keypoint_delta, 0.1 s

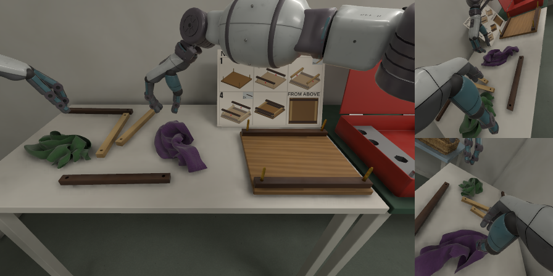R -134 291 581, 0 100 -1, -98 0 21, 36, tips 21 30 154, 30 86 155, 6 86 154. L -418 228 409, 0 100 0, -71 0 -71, 119, tips 22 14 152, 30 -130 154, 6 -130 154. Base. Head 0 35. Camera 432, 0 58 81, 100 0 0

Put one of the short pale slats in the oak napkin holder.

R454500524500500501500500503t500500500i500500500m500500500 L500500500501500500501500500 B500500500 E500500
